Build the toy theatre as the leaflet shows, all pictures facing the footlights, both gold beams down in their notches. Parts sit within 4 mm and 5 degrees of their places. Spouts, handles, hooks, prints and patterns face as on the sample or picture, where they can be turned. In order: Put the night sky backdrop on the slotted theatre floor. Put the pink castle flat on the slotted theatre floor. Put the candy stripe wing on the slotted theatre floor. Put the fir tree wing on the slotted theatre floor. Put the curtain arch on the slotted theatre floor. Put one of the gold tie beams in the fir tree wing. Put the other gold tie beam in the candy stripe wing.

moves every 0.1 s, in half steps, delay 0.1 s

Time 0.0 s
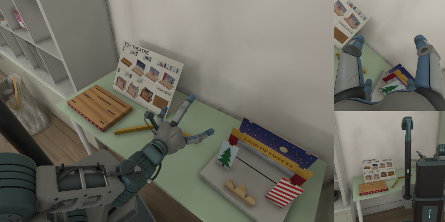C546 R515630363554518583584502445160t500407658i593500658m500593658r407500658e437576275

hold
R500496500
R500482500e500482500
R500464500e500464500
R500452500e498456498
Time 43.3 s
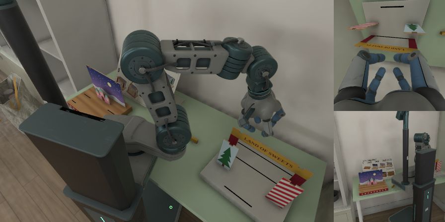C546 R580630354535594500494502600038t500472657i529500657m500528657r471500657e484560348

R546534406487504511500
R548534408487504513500
R549534412488504515500
R549534418490502517500
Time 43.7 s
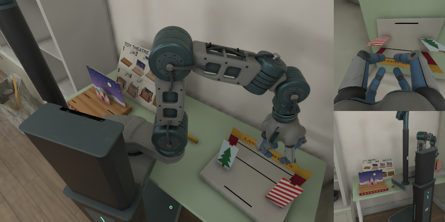C546 R590637333525596491496510599038t500472657i529500657m500528657r471500657e501557348

R541530433494502515500
R529520457495502511500
R518510478
hold
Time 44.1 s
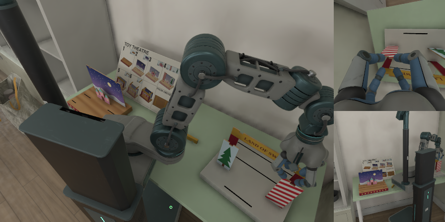C546 R597642320515598487496513599038t500472657i529500657m500528657r471500657e519560344

hold
hold
hold
hold
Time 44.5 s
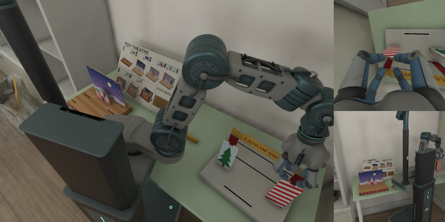C546 R598643319515598486496514599038t500472657i529500657m500528657r471500657e520560344

R502512500t500505500i496500500m500497500r505500500
R504524498
R508536495t500505500m500497501r505500500
R508542495t500505500i496500501m500497501r505500500
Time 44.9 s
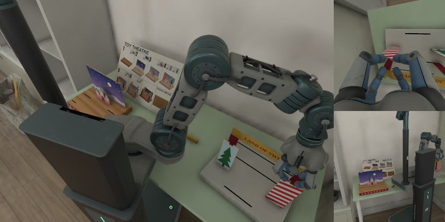C546 R598646319515598486496514599031t500476657i526500657m500526657r475500657e521561343

R508546495t500505500i496500500m500496500r505500500
R506544495t500505500i496500500m500495500r505500500
R505538493500500500500t500505500i495500500m500495500r505500500
R504530496t500505500i495500500m500495500r505500500
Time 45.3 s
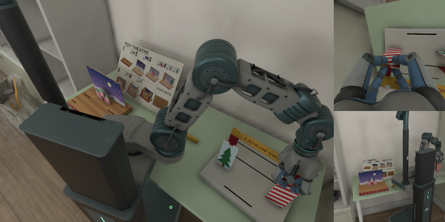C546 R600656318515598486496514599021t500482657i522500657m500522657r481500657e525562342

R502516498t500505500i495500500m500495500r505500500
Rt500505500i495500500m500495500r505500500
R500500500t500500499i495500500m500495500r500500499
Rt500499499i495500500m500495500r500500499
